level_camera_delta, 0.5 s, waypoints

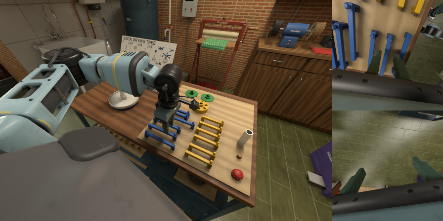R 466 204 -149, 0 100 1, 15 -1 99, 110. L 9 381 309, 1 100 0, -49 0 -87, 29. Base. Head 39 44. Camera 1285, 0 69 72, 100 0 0

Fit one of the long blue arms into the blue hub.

R500500500 L501544501500500500500 E500500
